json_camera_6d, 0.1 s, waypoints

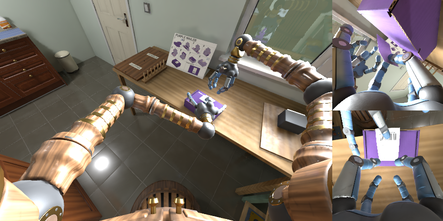R 343 -148 829, -25 76 60, 0 -62 79, 62, tips 0 -41 179, 41 0 179, 0 41 179, -41 0 179. L 262 -67 800, 27 -58 77, -22 74 63, 0, tips 0 15 178, 123 0 174, 0 -1 176, -123 0 173. Base. Head 0 52. Camera 1558, 0 -61 -79
{"right": {"position": [0.343, -0.148, 0.829], "rotation": [-0.969, -0.198, -0.151, 0.003, -0.619, 0.786], "gripper": 0.062, "thumb": [0.000, -0.041, 0.179], "index": [0.041, 0.000, 0.179], "middle": [0.000, 0.041, 0.179], "ring": [-0.041, 0.000, 0.179]}, "left": {"position": [0.262, -0.067, 0.800], "rotation": [0.940, 0.334, -0.073, -0.215, 0.744, 0.632], "gripper": 0.000, "thumb": [0.000, 0.015, 0.178], "index": [0.123, 0.000, 0.174], "middle": [0.000, -0.001, 0.176], "ring": [-0.123, 0.000, 0.173]}, "base": [0.000, 0.000, 0.000], "head": [-0.001, 0.907]}

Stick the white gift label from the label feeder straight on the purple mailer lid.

{"right": {"position": [0.333, -0.136, 0.831], "rotation": [-0.969, -0.201, -0.147, 0.010, -0.620, 0.784], "gripper": 0.062, "thumb": [0.000, -0.041, 0.179], "index": [0.041, 0.000, 0.179], "middle": [0.000, 0.041, 0.178], "ring": [-0.041, 0.000, 0.179]}, "left": {"position": [0.264, -0.066, 0.805], "rotation": [0.941, 0.330, -0.071, -0.214, 0.746, 0.630], "gripper": 0.000, "thumb": [0.000, 0.011, 0.176], "index": [0.124, 0.000, 0.173], "middle": [0.000, 0.002, 0.174], "ring": [-0.124, 0.000, 0.173]}, "base": [0.000, 0.000, 0.001], "head": [-0.003, 0.907]}
